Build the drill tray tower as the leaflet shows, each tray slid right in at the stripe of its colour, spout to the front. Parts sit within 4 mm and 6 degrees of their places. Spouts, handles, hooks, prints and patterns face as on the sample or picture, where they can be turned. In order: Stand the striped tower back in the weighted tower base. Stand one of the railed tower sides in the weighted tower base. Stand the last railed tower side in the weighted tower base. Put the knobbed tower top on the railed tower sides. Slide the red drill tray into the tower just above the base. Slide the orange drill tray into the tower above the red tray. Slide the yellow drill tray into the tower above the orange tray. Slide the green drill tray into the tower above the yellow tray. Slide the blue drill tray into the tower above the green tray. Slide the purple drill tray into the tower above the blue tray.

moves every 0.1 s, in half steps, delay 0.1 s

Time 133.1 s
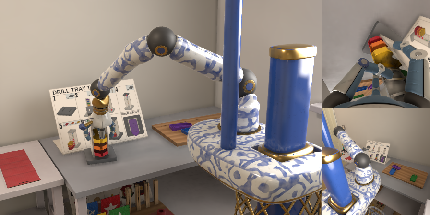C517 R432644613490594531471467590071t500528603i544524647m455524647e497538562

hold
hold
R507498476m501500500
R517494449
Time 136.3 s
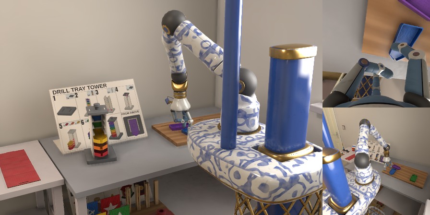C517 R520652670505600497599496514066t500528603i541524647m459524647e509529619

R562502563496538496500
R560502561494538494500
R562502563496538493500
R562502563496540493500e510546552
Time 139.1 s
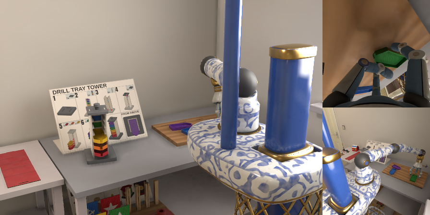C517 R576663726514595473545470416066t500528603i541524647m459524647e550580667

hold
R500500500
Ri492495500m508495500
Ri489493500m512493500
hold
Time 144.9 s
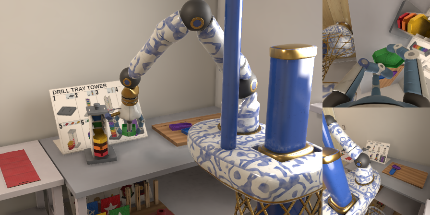C517 R458631592491594532484467593053t500528603i533517647m467517647e519521546

R407524488506482497500
R424522497503488500500
R456512501
R486504503499498501500
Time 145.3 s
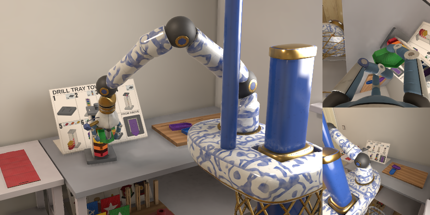C517 R441636589490593534473464589053t500528603i533517647m467517647e510530546

hold
hold
hold
hold
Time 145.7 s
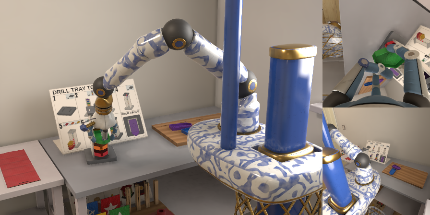C517 R439636589490594534473465589053t500528603i533517647m467517647e509530547

R499500504500498500500
R497500511
R496500516499498499500
R494500517
R494500520
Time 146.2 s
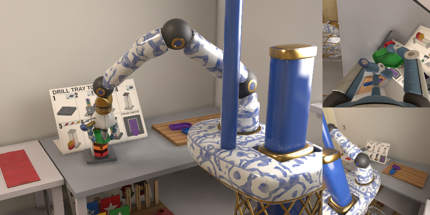C517 R438636592490594533471465589053t500528603i533517647m467517647e508530549

R493500524
R490500535
R487500547
R486502554
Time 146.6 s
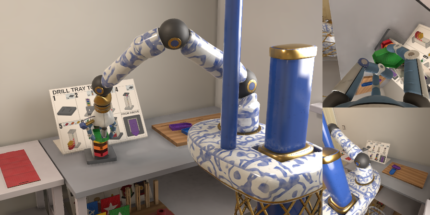C517 R436637598490594533471466589053t500528603i533517647m467517647e505531553

R484502555
R484502552501500501500
R486502545
R490500532
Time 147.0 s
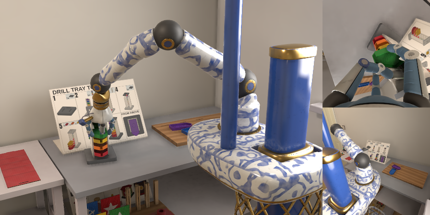C517 R433637609490594533471465589053t500528603i533517647m467517647e501533560

R494500523
R496498513
hold
Ri495499499m505500499
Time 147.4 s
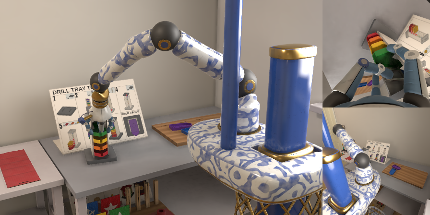C517 R432637613490594533471465589052t500528603i533518647m467517647e500533562

R501500501i493499498m509501498
Ri505505500m496506500
Ri510509499m489510499
Ri513511499m486512500
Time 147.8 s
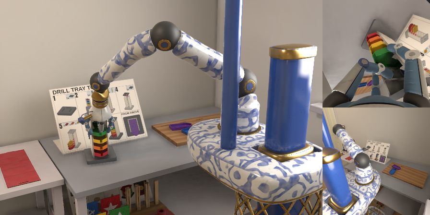C517 R432637613490594533471465589054t500528603i535518647m466517647e500533562

Ri514511499m485513500
Ri506503500m489508499
Ri497497500m501498500
Ri493495500m507495500
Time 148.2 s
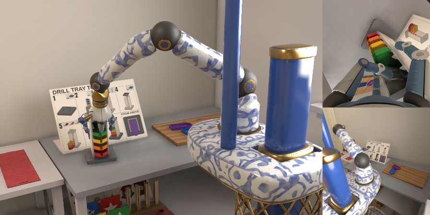C517 R432637613489594533471465589079t500528603i548529646m450530647e500533562

Ri493496500m509494500
hold
hold
Ri499499500
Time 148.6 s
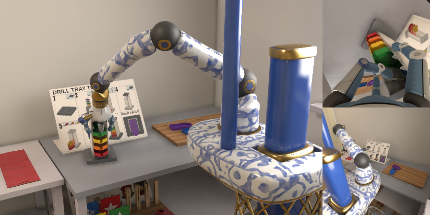C517 R432637613489594533471465589067t500528603i542524646m458524647e500533562

hold
hold
R507498476
R514494449e519492462
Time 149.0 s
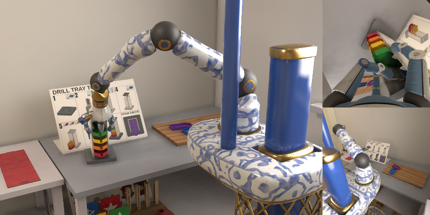C517 R432637611490594533471465589066t500528603i541524647m459524647e500533561

R522486425e530488448
R527482414
R543478413500498500500
R561476423500494500500
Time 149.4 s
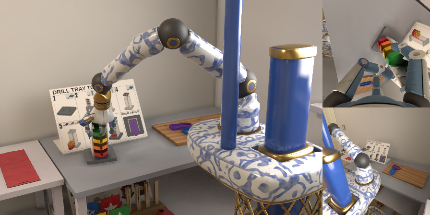C517 R437634597489594534471465589066t500528603i541523647m459524647e506531552

R585484464
R600498508500496497500
R597510547500496497500
R586516567501496499500
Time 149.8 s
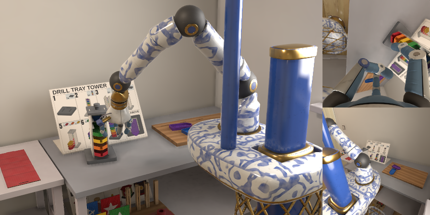C517 R457632594487593533467465588066t500528603i541523647m459524647e520518549

R570520585501496499500
R559522596
R548522602500498500500
R539522605501496501500
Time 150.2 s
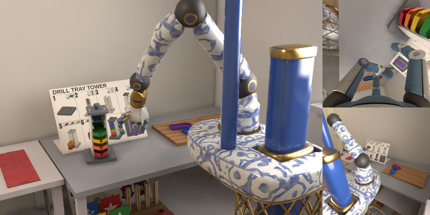C517 R470637613487593533465464587066t500528603i541523647m459524647e518514561

R531522608503496500500
R525522610501496499500
R521522609
R518522606501498501500
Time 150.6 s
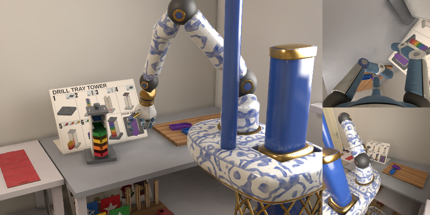C517 R475642635486593533463464585066t500528603i541523647m459524647e513514581

R514518593501498501500
R512514575501496501500
R508508542
hold
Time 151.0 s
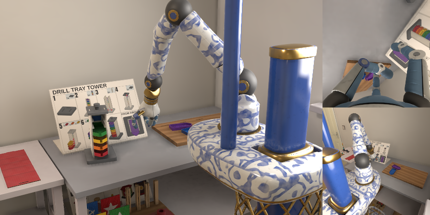C517 R478645651485593533461463584066t500528603i541523647m459524647e512516596

hold
R500498500
hold
B495494500
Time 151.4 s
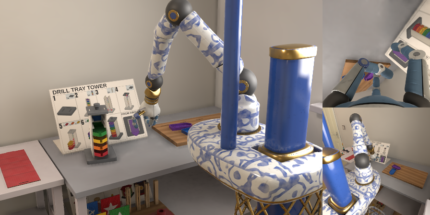C517 R478645651485593534461463584066t500528603i541523647m459524647e512516597

B487485500
B479476500
R504498499 B475471500
B474470500
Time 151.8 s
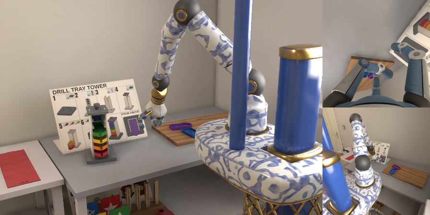C517 R487645649485593534461463584066t500528603i541523647m459524647e519516595

B477475500
B484483500
hold
hold
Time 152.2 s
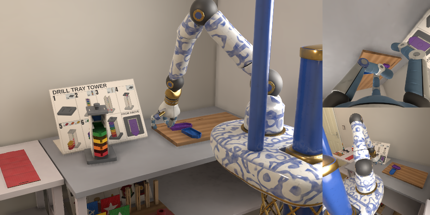C517 R499645646484593534461463584066t500528603i541523647m459524647e533516592

hold
hold
hold
hold
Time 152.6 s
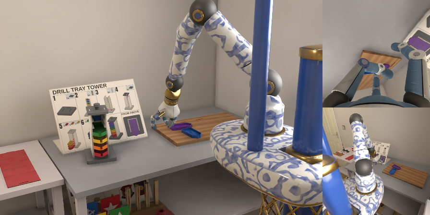C517 R499645647485593534461463584066t500528603i541523647m459524647e533516592

R506500503
R530506516500498500500
R555514533500496500500
R575518544501494501500
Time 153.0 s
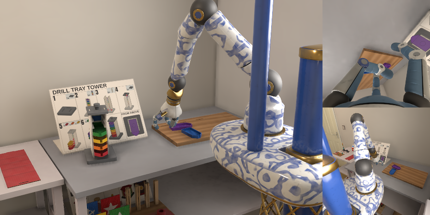C517 R504647650484593534460463584066t500528603i541523647m459524647e535516598

R583520547501492501500
R587520549503492500500
R586520550501492499500
R585520549500492500500
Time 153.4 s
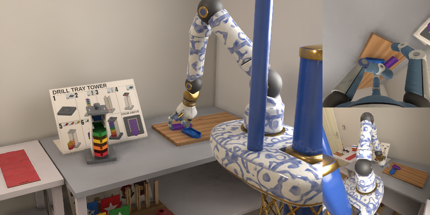C517 R522651660482592534456462581066t500528603i541523647m459524647e544516614

R580520547501494501500
R570516540501496501500
R556514531501496499500
R532508519
